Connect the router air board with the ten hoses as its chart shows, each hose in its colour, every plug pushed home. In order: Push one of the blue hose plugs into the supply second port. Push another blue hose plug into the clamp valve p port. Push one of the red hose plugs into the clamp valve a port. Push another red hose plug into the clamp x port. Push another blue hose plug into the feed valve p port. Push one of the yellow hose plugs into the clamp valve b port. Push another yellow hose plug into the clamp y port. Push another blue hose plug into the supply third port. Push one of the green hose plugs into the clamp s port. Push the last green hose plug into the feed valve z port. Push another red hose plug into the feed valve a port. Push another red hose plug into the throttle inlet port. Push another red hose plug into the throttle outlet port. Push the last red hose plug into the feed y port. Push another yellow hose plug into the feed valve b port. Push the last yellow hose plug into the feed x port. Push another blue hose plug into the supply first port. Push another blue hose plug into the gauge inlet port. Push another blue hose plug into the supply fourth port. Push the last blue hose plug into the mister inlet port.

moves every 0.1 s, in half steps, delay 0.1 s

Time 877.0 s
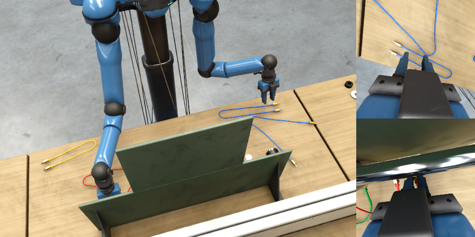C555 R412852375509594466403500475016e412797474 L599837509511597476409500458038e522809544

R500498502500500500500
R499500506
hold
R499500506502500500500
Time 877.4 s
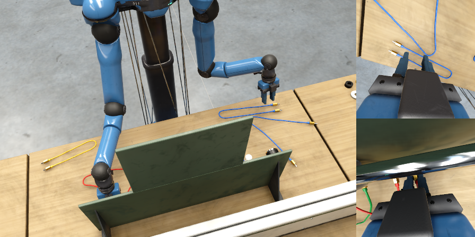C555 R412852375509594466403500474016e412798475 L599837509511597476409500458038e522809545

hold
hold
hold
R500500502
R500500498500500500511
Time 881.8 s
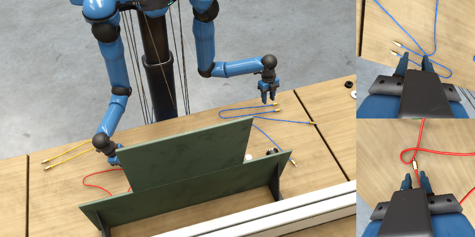C555 R420855430536593495486500401026e413809512 L599837509511597476409500458038e522809545

R499522498
R515526498
R521530497
R521530497
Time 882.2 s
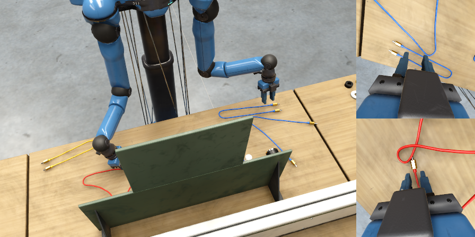C555 R421860430536593496487500401026e413808511 L599837509511597476409500458038e522809545

R517522498
R513516499
R515508498
R519502499
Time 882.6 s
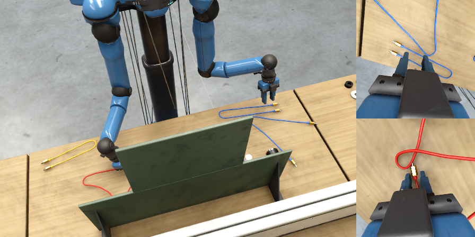C555 R425865429536593495487500401026e414808511 L599837509511597476409500458038e522809544

R513500499
R504502499
hold
hold
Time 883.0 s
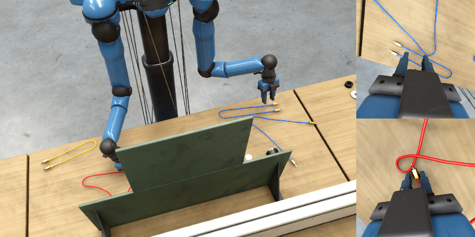C555 R427866429536593495487500401025e414808511 L599837509511597476409500458038e522809545

R500500500500500500475
hold
hold
hold
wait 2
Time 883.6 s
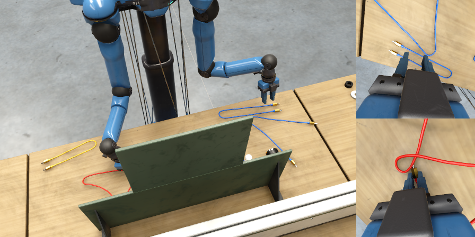C555 R427865429536593495487500401014e414808511 L599837509511597476409500458038e522809544

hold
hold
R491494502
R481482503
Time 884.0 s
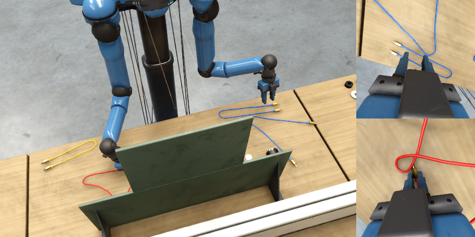C555 R427865429536593495487500401014e414808511 L599837509511597476409500458038e522809545

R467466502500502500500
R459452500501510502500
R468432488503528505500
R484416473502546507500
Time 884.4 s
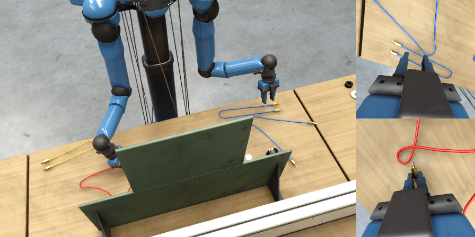C555 R419857429534594494480501402014e413808511 L599837509511597476409500458038e522809544

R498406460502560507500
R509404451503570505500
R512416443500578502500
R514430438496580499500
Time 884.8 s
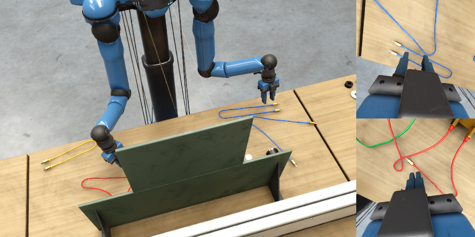C555 R419836420524595481437500422000e413808507 L599837509511597476409500458038e522809545

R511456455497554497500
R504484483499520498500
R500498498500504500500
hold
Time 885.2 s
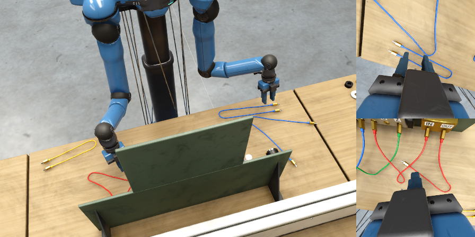C555 R421828412517595472415499447000e414807501 L599837509511597476409500458038e522809544

hold
R504512501500490500538
R511528499502476500500
R521552499502456499500
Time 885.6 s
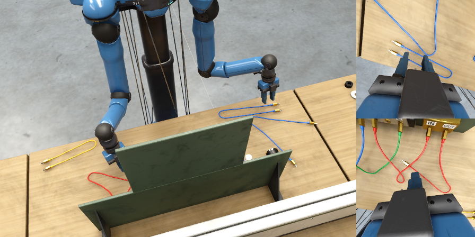C555 R422830412518595474418499442000e414807501 L599837509511597476409500458038e522809545

R529572499500438498500
R531580502499432496500
R529576501497434495500
R522556502495450495500
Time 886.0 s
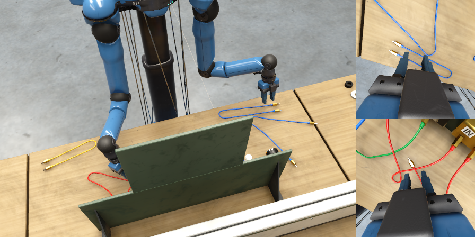C555 R428846412530594485453501412037e414807500 L599837509511597476409500458038e522809544

R515532500497470495500
R506514500499486498500
R502506500
hold
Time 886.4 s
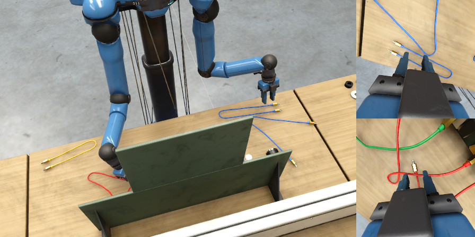C555 R431853412535593490472500404038e414806497 L599837509511597476409500458038e522809544

hold
hold
R491502504500498500490
R482504506
R473506510500498500500
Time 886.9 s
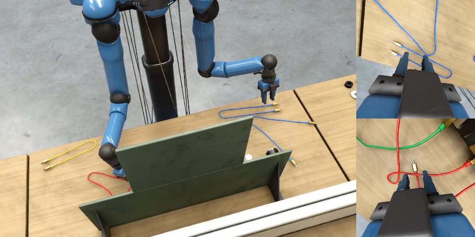C555 R430853412535593490472500404038e413806498 L599837509511597476409500458038e522809545

R466510512500496502500
R470514511500496502500
R482516506500496500500
R498522500
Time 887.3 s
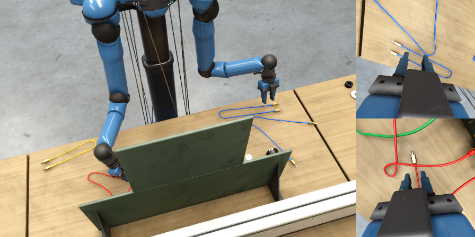C555 R424856415534593491475500403028e412807499 L599837509511597476409500458038e522809544

R514526495
R522530495
R520528495
R516522496
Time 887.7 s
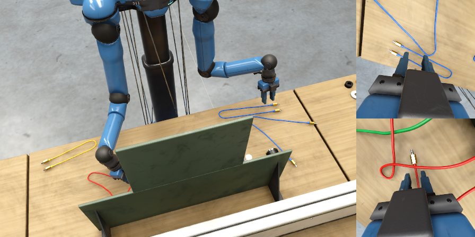C555 R426861414535593491476500403028e413807499 L599837509511597476409500458038e522809545

R513516497
R519508497
R526502494
R529498493
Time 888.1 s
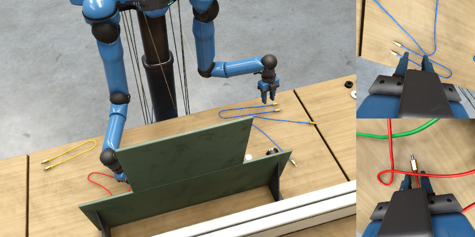C555 R430865413535593491476500403028e414806498 L599837509511597476409500458038e522809544

R529500493
R518502494
hold
R500500500
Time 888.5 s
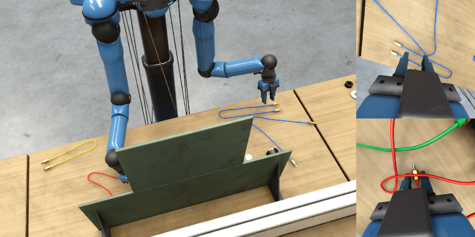C555 R435865412534593491475500403028e414806497 L599837509511597476409500458038e522809544

R500500502500500500472
hold
hold
hold
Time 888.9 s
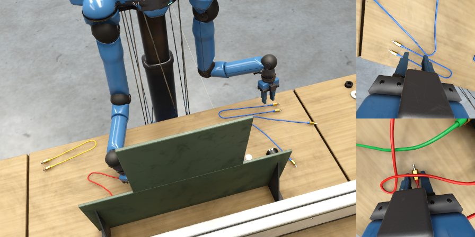C555 R435866412534593491475500403028e414806497 L599837509511597476409500458038e522809544

hold
hold
R500500500
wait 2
R491492502
R480480505
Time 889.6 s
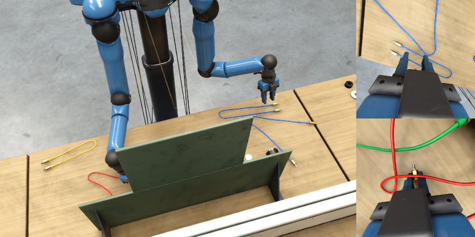C555 R435866412535593491475500403016e414806497 L599837509511597476409500458038e522809545

R465466509
R452454510500504500500
R457450506501518502500
R468448498505536505500
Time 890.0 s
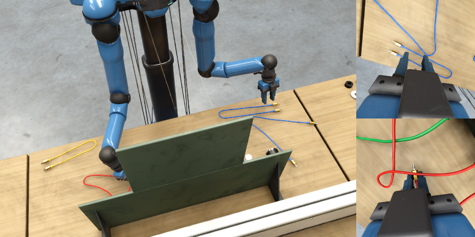C555 R428859413534593490474500403016e413807499 L599837509511597476409500458038e522809545

R483432487504556507500
R493416478502572507500
R498408475501578502500
R501408473498578500500
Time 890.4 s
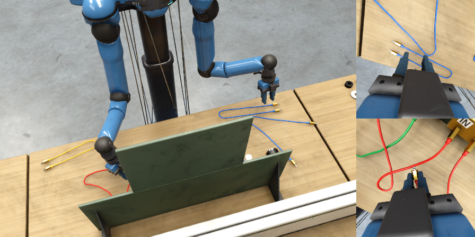C555 R423844411524595481438500421016e413807500 L599837509511597476409500458038e522809545

R502414469496572499500
R504428462495562497500
R510456447495542497500
R514482436499522498500
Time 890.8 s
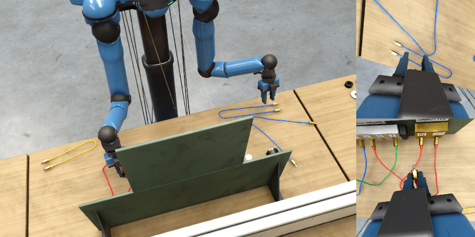C555 R423825404511594468406499465016e415805494 L599837509511597476409500458038e522809544

R516498436
R514504446
R509504465498500500500
R504500485
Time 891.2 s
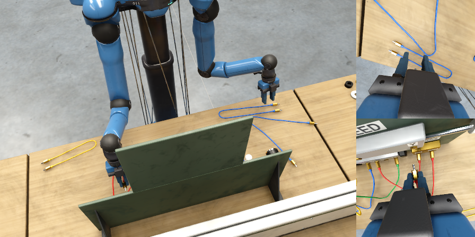C555 R426823390509594467403500474016e417801483 L599837509511597476409500458038e522809545

R501498494
hold
R500500500
hold
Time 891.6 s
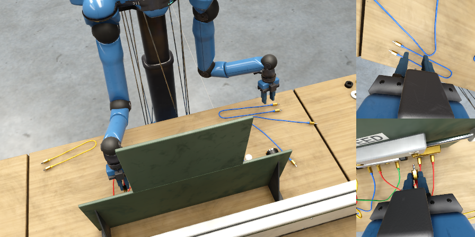C555 R427823388509594466403500474016e417801481 L599837509511597476409500458038e522809545

hold
R500500500
hold
hold
